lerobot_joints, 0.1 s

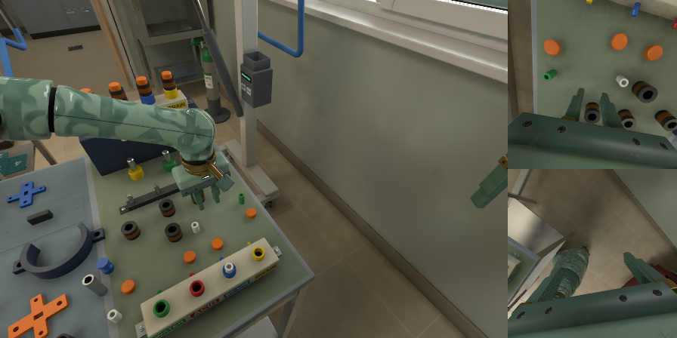R joints 98 74 -75 115 144 -131 90, 405 -369 1079, 0 0 -100, -1 -100 0, 110. L joints 104 28 -119 92 116 -76 118, 504 148 894, 0 0 -100, -58 81 0, 30. Torso joints 328. Base. Head 5 45. Camera 151 7 1366, 70 6 -71, 9 -100 0
{"right_j1.pos": 98.1, "right_j2.pos": 74.1, "right_j3.pos": -75.5, "right_j4.pos": 115.3, "right_j5.pos": 144.3, "right_j6.pos": -130.7, "right_j7.pos": 89.8, "right_grip.pos": 100, "left_j1.pos": 103.6, "left_j2.pos": 27.8, "left_j3.pos": -118.5, "left_j4.pos": 92.1, "left_j5.pos": 116.3, "left_j6.pos": -75.6, "left_j7.pos": 118.4, "left_grip.pos": 27, "t1.pos": 327.6, "forward.pos": 0.0, "left.pos": 0.0, "turn_left.pos": 0.0, "pan.pos": 5.0, "tilt.pos": 45.0}

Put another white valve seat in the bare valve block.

{"right_j1.pos": 98.1, "right_j2.pos": 74.2, "right_j3.pos": -75.4, "right_j4.pos": 115.3, "right_j5.pos": 144.4, "right_j6.pos": -130.7, "right_j7.pos": 89.8, "right_grip.pos": 100, "left_j1.pos": 105.6, "left_j2.pos": 28.4, "left_j3.pos": -118.3, "left_j4.pos": 93.6, "left_j5.pos": 117.9, "left_j6.pos": -77.0, "left_j7.pos": 119.2, "left_grip.pos": 27, "t1.pos": 327.6, "forward.pos": -0.1, "left.pos": 0.0, "turn_left.pos": 0.0, "pan.pos": 4.9, "tilt.pos": 45.0}
